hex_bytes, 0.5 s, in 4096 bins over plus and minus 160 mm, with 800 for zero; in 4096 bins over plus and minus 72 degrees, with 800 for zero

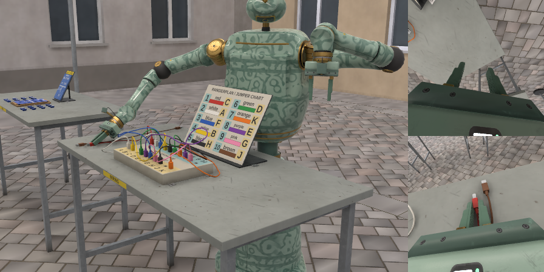R -509 529 2011, -66 54 -52, -61 2 80, 12. L 399 249 1540, -5 99 -16, 97 1 -25, 50. Base. Camera 1395, 0 24 97, 100 1 0

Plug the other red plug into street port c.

BF55D056080B8057F8FFF8008008008008008008B2800800800
